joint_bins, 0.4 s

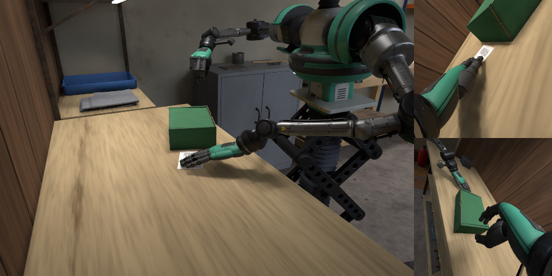R joints 78 84 -75 123 113 -41 -35, 443 -187 1015, 14 23 -96, 47 84 27, 32, tips 15 23 124, 23 70 125, 6 70 125, -10 40 66, -21 39 60. L joints 14 63 -37 115 29 -34 24, 485 227 805, 24 0 -97, -86 46 -21, 30, tips 55 -104 75, 27 -144 96, 4 -154 101, -18 -145 98, -40 -123 86. Torso joints 275. Base. Camera 643 912 1241, -18 -90 -40, -98 20 -1

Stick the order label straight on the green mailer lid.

128 127 128 128 128 128 128 84 128 128 128 128 128 128 128 128 128 128 128 128 128 128 128 128 128 128 127 128 129 128 79 128 128 128 128 128 128 128 129 129 128 128 128 128 128 128 128 128 128 128
